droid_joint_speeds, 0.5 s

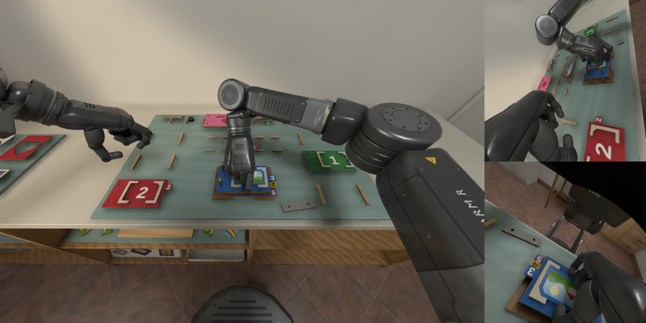R joints 107 7 -93 70 124 -108 -110, 464 -18 37, 5 -11 -99, -100 3 -5, 33, tips 15 14 109, 16 79 110, 6 45 64, -10 41 58, -22 41 53. L joints 115 74 -80 115 108 -72 -7, 457 263 146, 0 0 -100, -64 77 0, 18, tips 17 -24 106, 17 -70 107, 7 -43 74, -9 -40 66, -21 -39 60. Torso joints 149. Base. Head 0 36. Camera 190 2 421, 66 0 -75, 0 -100 0

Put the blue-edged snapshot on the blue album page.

[0.00, 0.00, 0.01, 0.00, 0.00, -0.01, 0.00, 0.56, -0.001, -0.011, 0.015, 0.000, 0.015, 0.016, 0.000, -0.002, 0.016, 0.000, -0.001, 0.007, 0.001, -0.005, 0.007, 0.00, 0.00, 0.00, 0.00, 0.00, 0.00, 0.00, 0.82, 0.000, 0.000, 0.000, 0.000, 0.000, 0.000, 0.000, 0.000, 0.000, 0.000, 0.000, 0.000, 0.000, 0.000, 0.000, 0.000, 0.000, 0.000, 0.000, 0.00, 0.00]
